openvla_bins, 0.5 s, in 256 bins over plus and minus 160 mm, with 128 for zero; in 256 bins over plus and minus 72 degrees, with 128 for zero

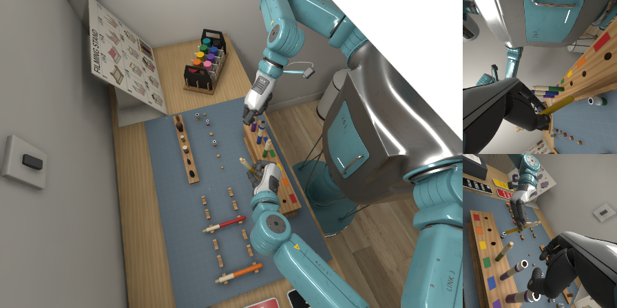R 72 -107 653, 0 45 89, -66 67 -34, 10, tips 17 29 105, 18 65 107, 7 44 72. L 63 47 628, -43 -18 88, -57 81 -11, 2, tips 15 -34 125, 16 -58 126, 6 -44 65. Base. Camera 717, 0 -45 -89

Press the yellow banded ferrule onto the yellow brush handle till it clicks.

42 101 159 128 123 118 29 128 128 128 128 129 129 127 128 129 159 114 129 141 111 159 0 128 128 128 128 128 128 128 128 128 128 128 128
